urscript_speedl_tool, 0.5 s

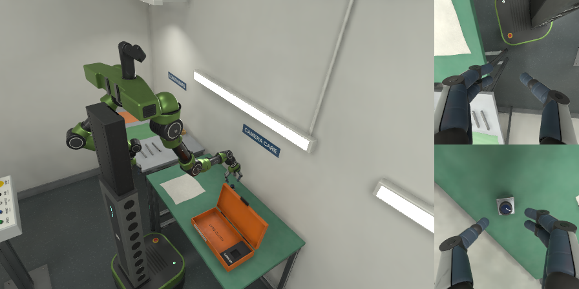R 203 1317 1480, 0 100 0, -99 0 -10, 60, tips 0 -39 145, 12 38 146, -12 38 146. L -495 1254 1423, 15 99 7, -90 17 -40, 46, tips 0 32 145, 12 -31 147, -12 -31 147. Base. Camera 2225, 4 56 83, 100 -7 0

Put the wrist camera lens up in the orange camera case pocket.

speedl(in_tool([0.004, -0.003, 0.109, 0.01, -0.01, -0.04]), a=5) # right
rq_move(133) # right
set_thumb([0.000, 0.000, 0.000]) # right
set_index([0.000, 0.000, 0.000]) # right
set_middle([0.000, 0.000, 0.000]) # right
speedl(in_tool([0.000, 0.000, 0.000, 0.00, 0.00, 0.00]), a=5) # left
rq_move(163) # left
set_thumb([0.000, 0.000, 0.000]) # left
set_index([0.000, 0.000, 0.000]) # left
set_middle([0.000, 0.000, 0.000]) # left
set_base([0.000, 0.000, 0.000])
